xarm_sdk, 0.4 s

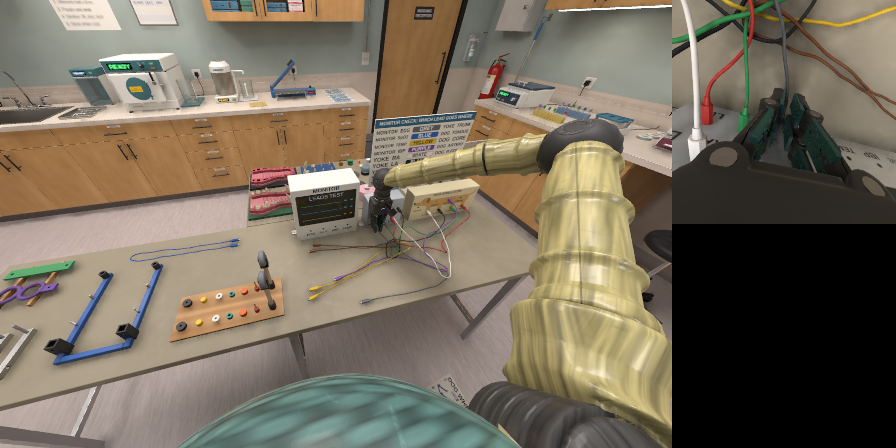R 775 -394 857, 2 0 -100, 2 100 0, 11. Base. Head -16 42. Camera 128 -24 1515, 72 -21 -67, -28 -96 0
arm.set_servo_cartesian([775.1, -393.7, 856.9, -179.8, 1.2, 178.6])
arm.set_gripper_position(85)
base.move(0.0, 0.0, 0.0)
head.move(-16.1, 41.9)

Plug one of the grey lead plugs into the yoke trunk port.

arm.set_servo_cartesian([786.1, -394.2, 857.2, -179.9, 2.4, 178.6])
arm.set_gripper_position(0)
head.move(-15.9, 41.9)
